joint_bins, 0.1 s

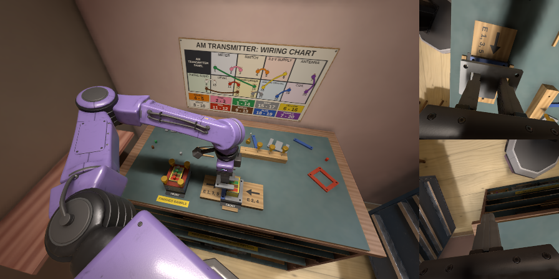R joints 153 90 36 131 -44 -119 57, 370 -340 202, 0 0 -100, -42 91 0, 0. L joints 103 60 74 129 -60 -95 32, 392 175 142, 3 -5 -100, 90 43 0, 31. Torso joints 763. Base. Head 36 48. Camera 114 46 662, 54 39 -74, 58 -81 0

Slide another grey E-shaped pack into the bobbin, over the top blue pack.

128 128 128 128 128 128 128 1 120 129 124 127 115 136 125 0 128 128 128 128 128 128
